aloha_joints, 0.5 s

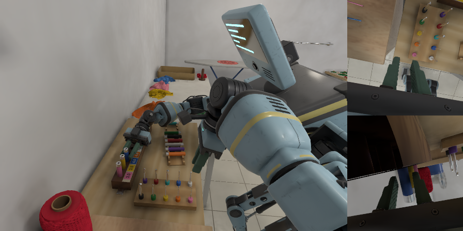R joints 98 21 -71 70 -62 37 -56, 660 46 66, 24 91 -35, -97 26 0, 27. L joints 151 61 -87 132 -74 97 -108, 395 252 225, 26 1 -97, 1 -100 -1, 21. Torso joints 346. Base. Camera 441 647 567, 5 -89 -45, -100 -8 4
[2.636, 1.071, -1.519, 2.306, -1.296, 1.700, -1.880, 0.19, 1.714, 0.358, -1.239, 1.218, -1.089, 0.643, -0.981, 0.25, 0.346, 0.000, 0.000, 0.000]

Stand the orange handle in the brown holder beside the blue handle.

[2.639, 1.074, -1.517, 2.306, -1.293, 1.702, -1.882, 0.19, 1.862, 0.532, -1.436, 1.465, -1.176, 0.555, -0.635, 0.25, 0.345, 0.000, 0.000, 0.000]
